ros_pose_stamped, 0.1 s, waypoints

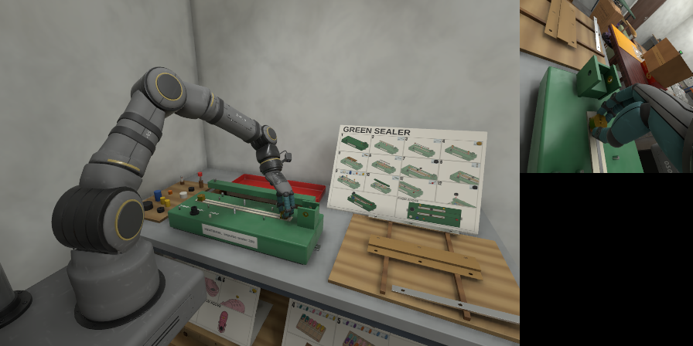R 445 -167 82, 0 -1 -100, -67 -74 0, 16, tips 11 25 104, 20 54 105, 5 52 105. Base. Camera -162 -403 437, 84 42 -34, 44 -90 -3
pose: {position: {x: 0.4453, y: -0.1666, z: 0.0818}, orientation: {x: 0.934, y: -0.357, z: 0.001, w: 0.003}}
gripper: {position: 0.0156}
thumb: {thumb_x: 0.0110, thumb_y: 0.0247, thumb_z: 0.1039}
index: {index_x: 0.0204, index_y: 0.0535, index_z: 0.1049}
middle: {middle_x: 0.0051, middle_y: 0.0523, middle_z: 0.1051}
base: {forward: 0.0000, left: 0.0000, turn_left: 0.000}

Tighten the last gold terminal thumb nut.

pose: {position: {x: 0.4462, y: -0.1671, z: 0.0827}, orientation: {x: 0.917, y: -0.399, z: -0.003, w: 0.001}}
gripper: {position: 0.0013}
thumb: {thumb_x: 0.0170, thumb_y: 0.0447, thumb_z: 0.0968}
index: {index_x: 0.0187, index_y: 0.0445, index_z: 0.1020}
middle: {middle_x: 0.0045, middle_y: 0.0439, middle_z: 0.1006}
base: {forward: -0.0002, left: 0.0007, turn_left: 0.000}
